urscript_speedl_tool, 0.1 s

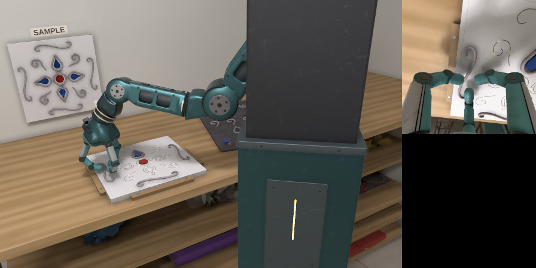R -290 512 917, 0 100 0, 99 0 15, 22, tips 0 -19 136, 17 10 136, -17 10 136. Base. Camera 538, -2 41 91, 100 4 0

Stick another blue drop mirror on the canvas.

speedl(in_tool([0.022, 0.076, -0.008, 0.00, 0.00, 0.00]), a=5)
rq_move(198)
set_thumb([0.000, 0.000, 0.000])
set_index([0.000, 0.000, 0.000])
set_middle([0.000, 0.000, 0.000])
set_base([0.000, 0.000, 0.00])
